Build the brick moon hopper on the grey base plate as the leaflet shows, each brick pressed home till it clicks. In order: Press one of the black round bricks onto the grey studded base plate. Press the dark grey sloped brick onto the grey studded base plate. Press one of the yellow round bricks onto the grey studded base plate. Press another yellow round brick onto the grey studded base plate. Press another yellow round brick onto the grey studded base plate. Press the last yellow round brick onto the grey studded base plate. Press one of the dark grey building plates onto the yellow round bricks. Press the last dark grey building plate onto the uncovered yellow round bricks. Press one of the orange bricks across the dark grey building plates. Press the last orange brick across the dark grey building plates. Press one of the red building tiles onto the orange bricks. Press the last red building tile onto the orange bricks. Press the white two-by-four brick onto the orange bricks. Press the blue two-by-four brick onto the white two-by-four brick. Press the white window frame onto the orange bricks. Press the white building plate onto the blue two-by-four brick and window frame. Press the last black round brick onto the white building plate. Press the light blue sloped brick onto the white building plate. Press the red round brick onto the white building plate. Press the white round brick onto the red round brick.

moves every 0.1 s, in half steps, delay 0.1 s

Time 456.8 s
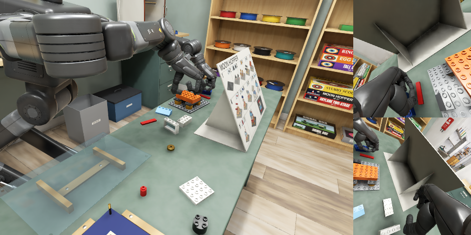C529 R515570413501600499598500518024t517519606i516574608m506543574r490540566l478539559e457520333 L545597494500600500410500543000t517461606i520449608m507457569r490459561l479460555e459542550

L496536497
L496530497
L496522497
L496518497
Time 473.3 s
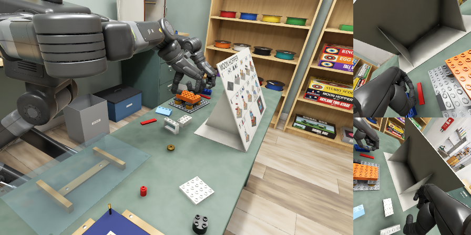C529 R515570413501600499598500518024t517519606i516574608m506543574r490540566l478539559e457520333 L544593494500600500410500543000t517460606i519449607m507457569r490459561l478460555e459540551

L498540500
L496542497i500501499
L496538497t500499499
L496530497
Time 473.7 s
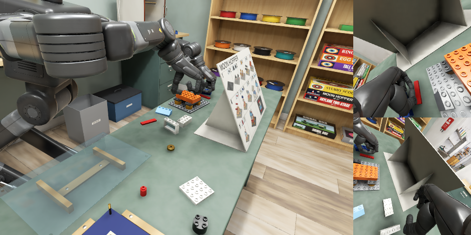C529 R515570413501600499598500518024t517519606i516574608m506543574r490540566l478539559e457520333 L545600494500600500410500543000t517460606i519449607m507457569r490459561l478460555e459543550

L496522497
L496518497
L503512496
L511510496t501496498i501503499m500499499l501500499
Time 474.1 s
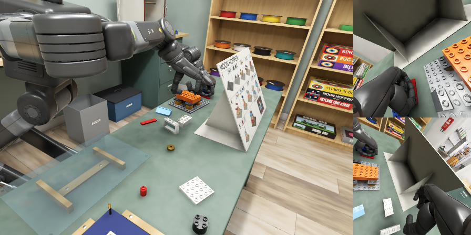C529 R515570413501600499598499518024t517519606i516574608m506543574r490540566l478539559e457520333 L545604494500600500410500543000t517461606i519449606m507457569r490459561l478460555e459545549

L527510497t501496499m500499498r500499498l500500498
L539510498m500500497
L535510497i500503500m500500497r500499498l500499498
L521508498e520502473
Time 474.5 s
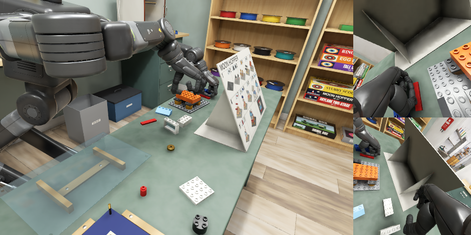C529 R515570413501600499598499518024t517519606i516574608m506543574r490540566l478539559e458520333 L550604494500600499410500543000t518461605i520450606m507456567r490458559l478460554e462546545

L507498497r500499499
hold
L496488497
L496476497
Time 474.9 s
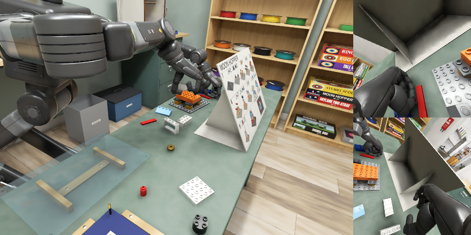C529 R515570413501600499598500518024t517519606i516574608m506543574r490540566l478539559e458520333 L554605493500600500410500543000t517461606i520450607m507456565r490457558l478459552e464545543

L496462497t500500499i499498499m500500502r500501501l501501501
L496460497t500507501i499489501m500500506r500502504l500500503
L496470497t500511501i498484500m500500504r500503505l500501504
Lt500511501i498486501m500500507r500501506
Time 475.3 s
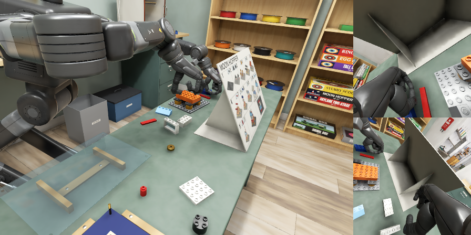C529 R515570413501600499598499518024t517519606i516574608m506543574r490540566l478539559e458520333 L554599494500600500410500543000t517462606i519447607m507456567r490459559l479459554e464543544

Lt500507500l500500503
Lr500500502l500500502
Li500499500r500500502
L496496497r500500501
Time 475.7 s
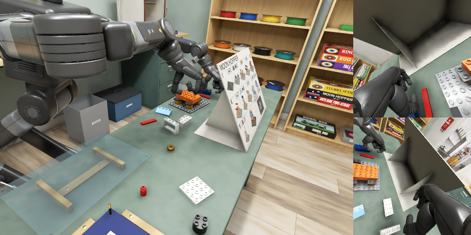C529 R515570413501600499598500518024t517519606i516574608m506543574r490540566l478539559e458520333 L554598494500600500410500543014t517473607i517433608m507456574r490460565l478460558e464542544

L496490497l501501502
L496474497500494500500
L496456499500486500500l501501501
L496450497500472498500
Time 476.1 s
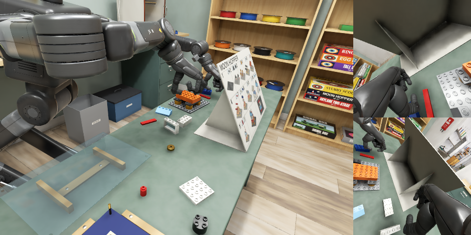C529 R515570413501600499598500518024t517519606i516574608m506543574r490540566l478539559e458520333 L554594493500600500409500541014t518473607i517432608m507456574r490460566l479461560e464541544

L495460497500456500500
L495478497500444500500e513482486
L495490497502436500500
L496498497502434500500
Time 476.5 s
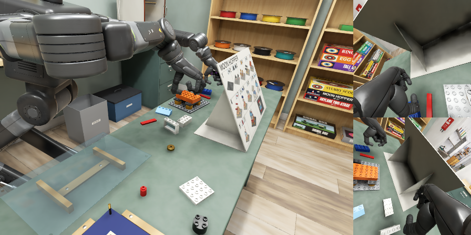C529 R515570413501600499598500518024t517519606i516574608m506543574r490540566l478539559e458520333 L553587494500600500401500511014t517473607i517432608m507456574r490460566l479461560e464537544

L495500497500432500500
L494500499500432500500
L495500497500432500500
L496500497500434500500e529500445
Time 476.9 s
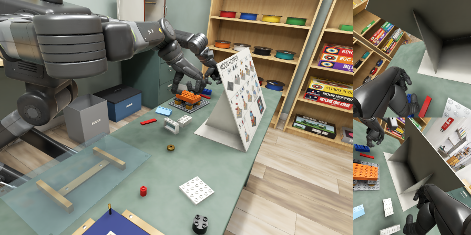C529 R515570413501600499598500518024t517519606i516574608m506543574r490540566l478539559e458520333 L553587494500600500407500464014t517473607i517432608m507456574r490460566l479461560e468536538

L496502497502436500500
L496500497502444500500
L495504497500458500500
L496508497500474500500
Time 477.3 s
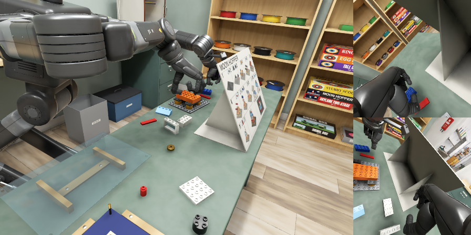C529 R515570413501600499598499518024t517519606i516574608m506543574r490540566l478539559e458520333 L553587493500600500429500429014t517473607i517432608m507456574r490460566l479461560e473536528

L496518499
L496520497
L496516499500500500500
L496510497
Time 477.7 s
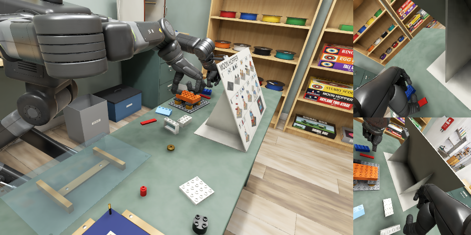C529 R515570413501600499598500518024t517519606i516574608m506543574r490540566l478539559e458520333 L553590494500600500435500424014t517473607i517432608m507456574r490460566l479461560e474537525

hold
hold
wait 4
L496492499t500495500i501505500
L496482499500502500500
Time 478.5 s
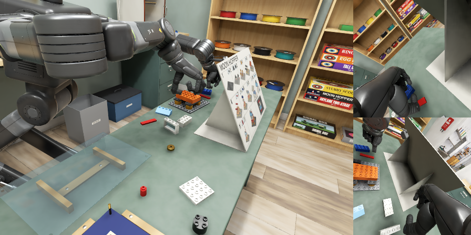C529 R515570413501600499598500518024t517519606i516574608m506543574r490540566l478539559e458520333 L553591493500600500435500424014t517473607i517432608m507456574r490460566l479461560e474538525

L495464497500510500500i500505500
L493452496500520500500i500505500
L490454498500536500500t500499500i500505500e487476536
L487468502500552500500t500498500i501505500
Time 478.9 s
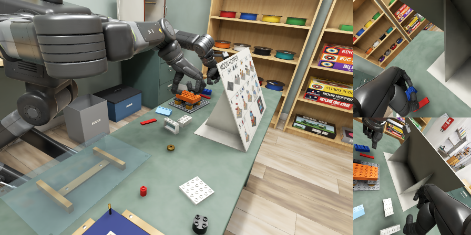C529 R515570413501600499598500518024t517519606i516574608m506543574r490540566l478539559e458520333 L552585493500600500430500429006t517469607i518438608m507456574r490460566l479461560e474535527

L484484501500562500500t500497500i501505500
L484494499500566500500t500496500i501505500
L482502498500566500500i500505500
L482502498500566500500t500497499i500504499e468506547
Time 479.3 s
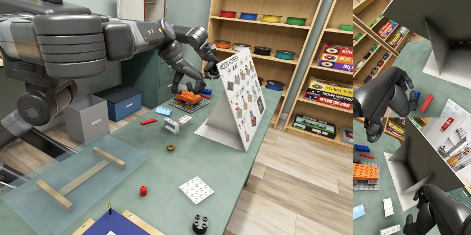C529 R515570413501600499598500518024t517519606i516574608m506543574r490540566l478539559e458520333 L550581494500600500408500462000t518466607i519445608m507456574r490460566l479461560e468533539

L482500498498568500500t500497499e469504543
L484498499498568500500t500497500e473504535
L484500501500566500500t500496500i500501500
L484502499500560498500t500496500
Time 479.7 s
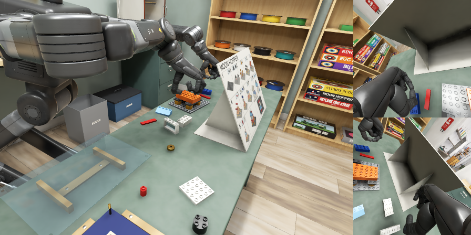C529 R515570413501600499598499518024t517519606i516574608m506543574r490540566l478539559e457520333 L547581494500600500400500508000t518462606i519448608m507456574r490460566l479461560e462533548

L486514499500548500500t500498500i500501500
L490530498500534500500t500498498i500503498m500500499r500500499l500500499
L494548499500518500500i501504498m500500497r500500497l500500498
L494558499l500500497
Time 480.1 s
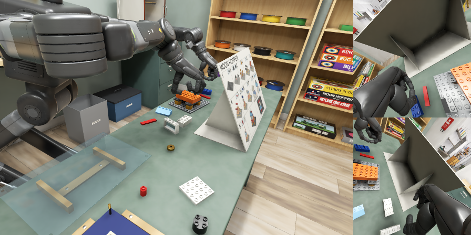C529 R515570413501600499598500518024t517519606i516574608m506543574r490540566l478539559e457520333 L545583494500600500409500541000t517460607i519448608m507456574r490460566l479461559e459535551

L494550499m500500497r500500497
L496532497500500500500i500502499m500500497r500499498l500499498
L496514497r500499498l500499498
hold
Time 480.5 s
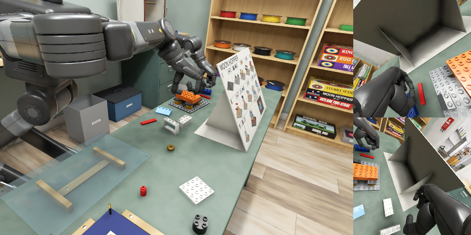C529 R515570413501600499598500518024t517519606i516574608m506543574r490540566l478539559e457520333 L545593494500600500410500544000t517461606i519449608m507456570r490460562l479461556e459540551

L496500497
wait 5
L496514497
L498528498
L496540499e506516491
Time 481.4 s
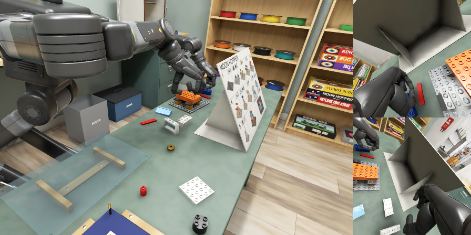C529 R515570413501600499598499518024t517519606i516574608m506543574r490540566l478539559e457520333 L545594494500600500410500544000t517461606i519449608m507456569r490459561l479460555e459540551

L496542497t500498499e504516491
L496536497
L496530497i500501499
L496522497
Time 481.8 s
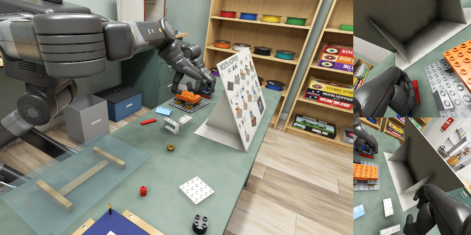C529 R515570413501600499598499518024t517519606i516574608m506543574r490540566l478539559e457520333 L545602494500600500410500544000t517461606i519449608m507456569r490459561l479460555e459543550

L496518497
L501512494
L510510490i501502500
L523510484t501496499i501502500m500500498r499499498l500500499
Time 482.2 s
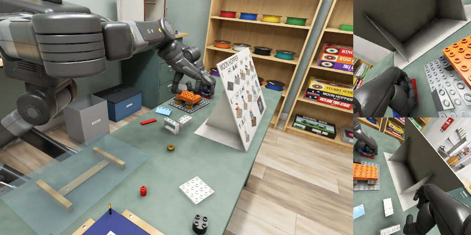C529 R515570413501600499598499518024t517519606i516574608m506543574r490540566l478539559e457520333 L545604494501600500410501544000t517461606i520450606m507456569r490459561l479460555e459544549

L534510480m500500497l500499498
L530510481i500502500r500499498
L519510485m500500498r500499498
L507510493l501500499
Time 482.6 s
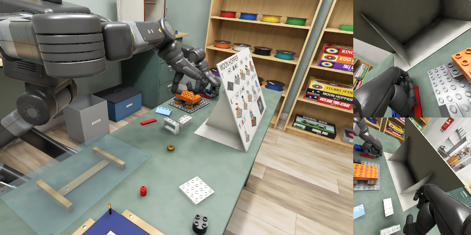C529 R515570413501600499598500518024t517519606i516574608m506543574r490540566l478539559e458520333 L552604491500600499410501544000t517461605i520450606m507456566r490458559l478459553e463545543

L501508496i500503499
L496498497l500500499
L495484497
L495468497t501500500i499498500m500500502r500501501l500500501
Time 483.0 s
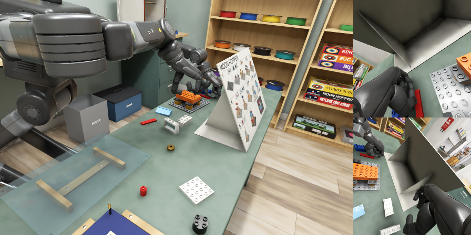C529 R515570413501600499598500518024t517519606i516574608m506543574r490540566l478539559e458520333 L553604490500600500410500544000t517461606i520450607m507456565r490458558l479459552e464545542

L496456497t500507501i498489501m499500506r500500502l501501504
L496470499t500512501i498484500m499501508r500502507l501503505
L496486497t499512500i498486500m500502505l500502505
Lt500507500m500501503l500501504
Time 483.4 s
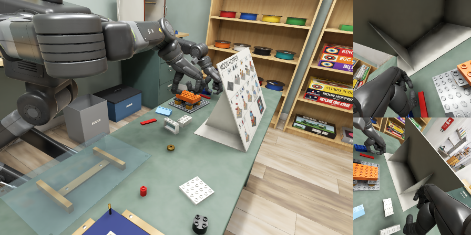C529 R515570413501600499598499518024t517519606i516574608m506543574r490540566l478539559e457520333 L553598490500600500410500544003t517466607i518440608m506456571r490459561l479460556e464542543

Lm500499502r500500502l500500502
Lt500501500
L496496499r500500501
L496490499
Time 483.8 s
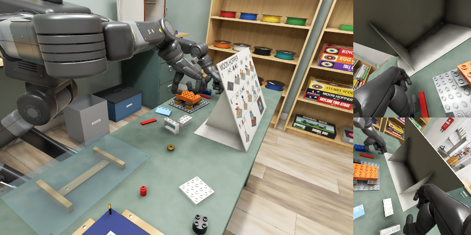C529 R515570413501600499598500518024t517519606i516574608m506543574r490540566l478539559e457520333 L553598490500600500410500544014t517473607i517432608m506457574r490460565l478461559e464542543

L496476499500494500500e505488497
L496458497500486500500e507478497
L496450497500472500500
L495458495500456500500
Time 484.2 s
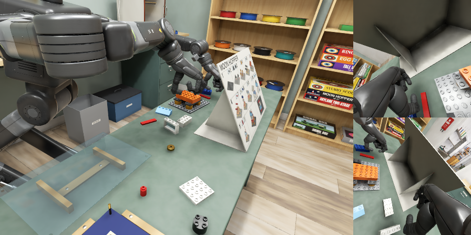C529 R515570413501600499598500518024t517519606i516574608m506543574r490540566l478539559e458520333 L553593491500600500408500540014t517474606i517432608m506456574r490460566l478461559e464539544

L495476497502444500500
L495490497502436500500
L495500497500434500500
L495502497500432500500
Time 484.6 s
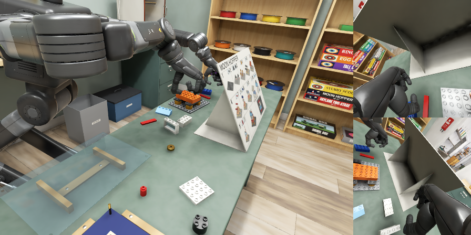C529 R515570413501600499598499518024t517519606i516574608m506543574r490540566l478539559e458520333 L553587490500600500400500505014t517474606i517432608m506456574r490460566l478461559e466536542

L495500497500432500500e525498456
L496500497502432500500
L496500497502434500500
L495502497500436500500
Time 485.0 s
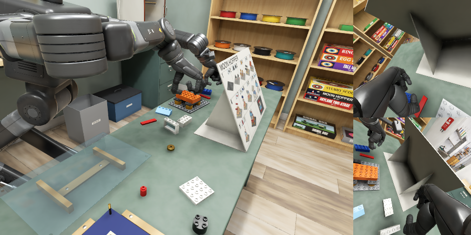C529 R515570413501600499598499518024t517519606i516574608m506543574r490540566l478539559e458520333 L552587490500600500409500459014t517474606i517432608m506456574r490460566l478461559e470535534

L495502497500444500500
L496502497500458500500
L496508497502476500500
L496518499502490500500e505506483
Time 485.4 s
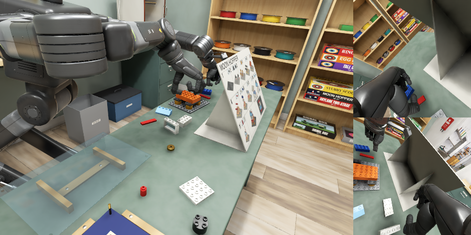C529 R515570413501600499598500518024t517519606i516574608m506543574r490540566l478539559e458520333 L552587490500600500431500428014t517474606i517432608m506456574r490460566l478461559e474536525

L496520499500496500500
L496516497
L496510497500500500500
hold
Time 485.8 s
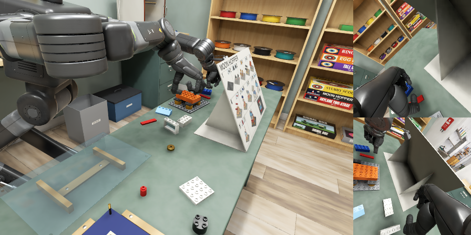C529 R515570413501600499598499518024t517519606i516574608m506543574r490540566l478539559e458520333 L552591490500600500435500424014t517474606i517432608m506456574r490460566l478461559e475537523

hold
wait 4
L496494497t501495500i501505500
L496484499500502500500
L496464499500510500500t500496500i500505500
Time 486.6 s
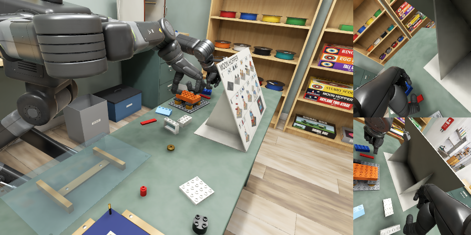C529 R515570413501600499598500518024t517519606i516574608m506543574r490540566l478539559e458520333 L552591490500600500435500424013t517473606i517433608m506456574r490460566l478461559e475537523

L494452501500520500500i501505500
L489454502500536500500t500499500i501505500
L485470503500552500500t500498500i501505500
L485484505500562500500t500497500i500505500e472494562
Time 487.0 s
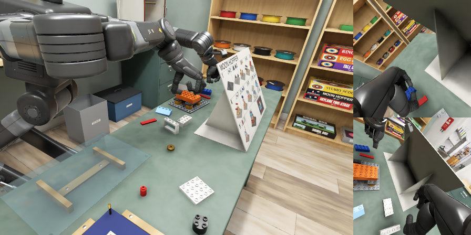C529 R515570413501600499598499518024t517519606i516574608m506543574r490540566l478539559e458520333 L551583490500600500425500434005t517468607i519440608m506456574r490460566l478461559e473534528

L485496505500566500500t500496500i500505500e468498561
L485500505500566500500i500505500e466504557
L483500505498568500500t500497500i501505500e467508553
L483500505498568500500t500497500
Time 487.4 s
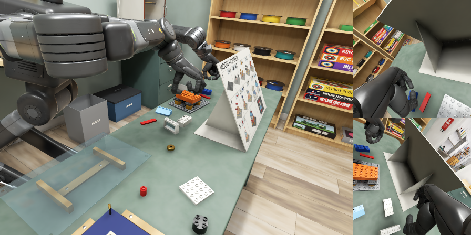C529 R515570413501600499598499518024t517519606i516574608m506543574r490540566l478539559e458520333 L549581492500600501404500473000t518465607i519446608m506456574r490460566l478461559e467532540

L483500505500568500500t500497500
L485502503500566500500t500496500
L485504503500560500500t500495500
L489514504500546500500t500498499
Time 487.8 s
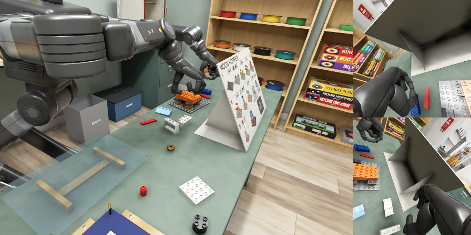C529 R515570413501600499598499518024t517519606i516574608m506543574r490540566l478539559e458520333 L546581493500600500402500520000t518462607i520449608m506456574r490460566l478461559e461533549

L489528502500532500500t500498498i500503498m500500499r500500499l501499499
L494546499500518500500t500498498m500500497r500500497l501499498
L494558499l501500498e501524494
L495550497500502500500m500500497r500500497l500500498
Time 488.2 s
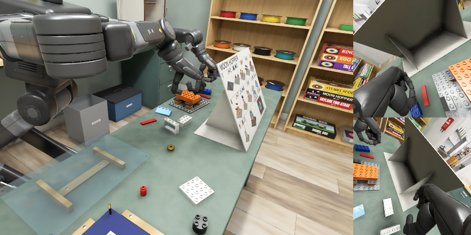C529 R515570413501600499598499518024t517519606i516574608m506543574r490540566l478539559e458520333 L545586494500600500410500543000t517460606i519449608m506456573r490460565l479461558e459537551

L496530497m500500497r500499498l500499498
L496514497m500500497r500499498
hold
Ll500500499
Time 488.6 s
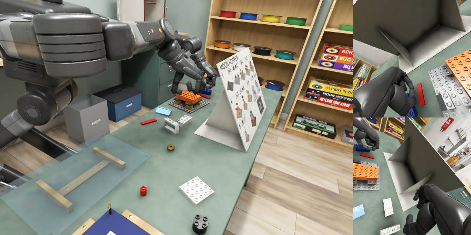C529 R515570413501600499598499518024t517519606i516574608m506543574r490540566l478539559e457520333 L545593494500600500410500544000t517460606i519449608m506456569r490459562l479460556e459539551

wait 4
Lt501498499i501502499
hold
Lt500499499
hold
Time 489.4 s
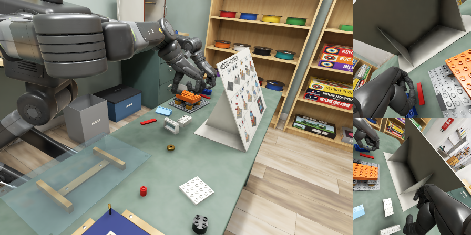C529 R515570413501600499598500518024t517519606i516574608m506543574r490540566l478539559e457520333 L545593494500600500410500544000t518461606i520449608m506456568r490459561l478460555e459539551

hold
L498514500
L498530500
L496542499
L496542497
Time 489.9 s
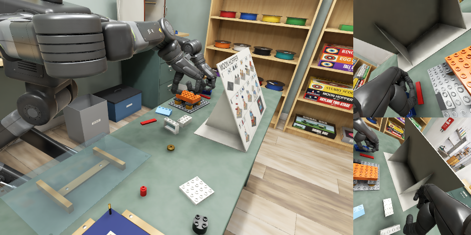C529 R515570413501600499598499518024t517519606i516574608m506543574r490540566l478539559e457520333 L545597494500600500410500544000t517461606i520449608m506456568r490459561l478460555e459540551

L496536497
L496528497
L496522497
L497518495
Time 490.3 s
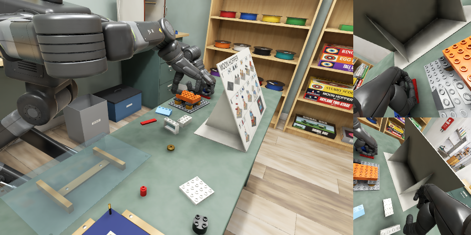C529 R515570413501600499598500518024t517519606i516574608m506543574r490540566l478539559e457520333 L545604494500600500410500544000t517461606i520449608m506456568r490459561l478460555e459544550

L501512494i500501499
L510512490t501496498i500502499m500500499r500499499
L524512482m500500498r500499498l500499498
L534510480t501495499i500502500m500500497r500499498
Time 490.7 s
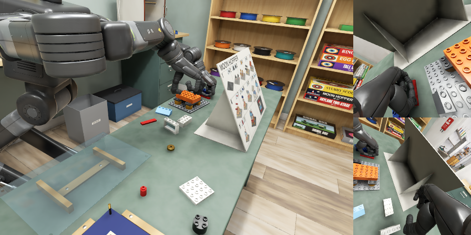C529 R515570413501600499598499518024t517519606i516574608m506543574r490540566l478539559e458520333 L547604493500600500410501544000t517461605i520451606m506456568r490459560l478460555e460545548

L530510481r500499498
L519510487
L507510493m500499499r500500499
Li500503499l501500499
